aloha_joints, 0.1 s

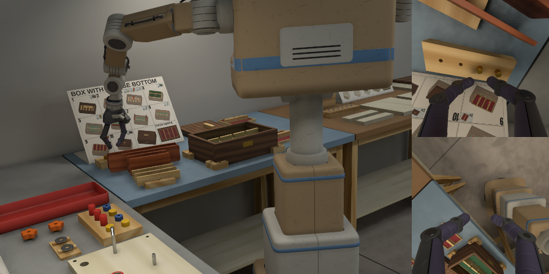R joints 116 35 -115 133 -69 9 15, 292 -236 1073, 0 -1 -100, -99 16 0, 34, tips 0 -25 146, 0 25 147. L joints 81 69 -122 66 -44 3 49, 351 640 895, 14 15 -98, -72 70 0, 20, tips 0 18 145, 0 -18 146. Torso joints 631. Base. Camera -1376 326 1381, 96 -2 -27, -4 -100 -7
[1.419, 1.196, -2.123, 1.147, -0.761, 0.057, 0.859, 0.16, 0.000, 0.018, 0.145, 0.000, -0.018, 0.146, 2.024, 0.606, -1.999, 2.323, -1.210, 0.156, 0.259, 0.27, 0.000, -0.025, 0.146, 0.000, 0.025, 0.147, 0.631, 0.000, 0.000, 0.000]

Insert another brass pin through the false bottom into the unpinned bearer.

[1.420, 1.196, -2.121, 1.155, -0.763, 0.052, 0.864, 0.16, 0.000, 0.018, 0.145, 0.000, -0.017, 0.146, 2.024, 0.607, -1.999, 2.323, -1.210, 0.156, 0.258, 0.27, 0.000, -0.026, 0.147, 0.000, 0.026, 0.147, 0.631, 0.000, 0.000, 0.000]
